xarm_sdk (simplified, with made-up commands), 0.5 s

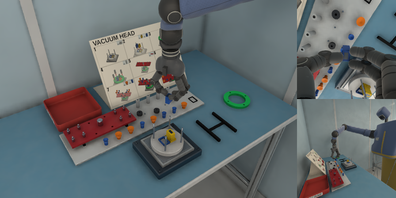R 797 -185 112, -2 -1 -100, -83 -55 3, 11, tips 0 -18 158, 15 15 160, -15 15 160. Base. Camera 101 261 755, 70 -35 -63, -45 -89 0
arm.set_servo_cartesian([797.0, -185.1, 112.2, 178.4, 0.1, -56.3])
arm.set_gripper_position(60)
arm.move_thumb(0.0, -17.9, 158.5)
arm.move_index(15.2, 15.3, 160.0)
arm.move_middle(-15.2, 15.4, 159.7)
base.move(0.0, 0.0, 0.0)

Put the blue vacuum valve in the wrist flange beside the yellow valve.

arm.set_servo_cartesian([719.1, -132.5, 166.4, 178.0, 0.4, -26.0])
arm.set_gripper_position(0)
arm.move_thumb(0.0, -12.1, 155.3)
arm.move_index(15.2, 11.2, 158.0)
arm.move_middle(-15.2, 11.4, 157.7)
base.move(-0.1, 0.2, 0.0)
